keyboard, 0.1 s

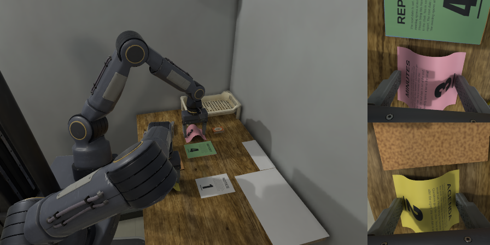R -83 637 550, 0 100 0, 98 0 20, 78. L 34 637 836, 0 100 0, -98 0 -21, 80. Base. Camera 1572, -1 57 82, 100 3 0

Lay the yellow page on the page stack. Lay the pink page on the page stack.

R> a1 r1 s1 z3 L> a1 r2 s1
